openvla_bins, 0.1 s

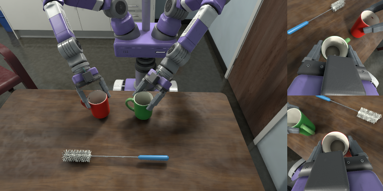R -181 18 701, 44 89 14, -78 45 -42, 79. L -3 21 696, -60 79 14, -62 -57 54, 79. Camera 1369, 0 -69 -73

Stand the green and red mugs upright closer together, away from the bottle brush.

128 130 130 128 128 128 186 128 131 131 129 129 127 184
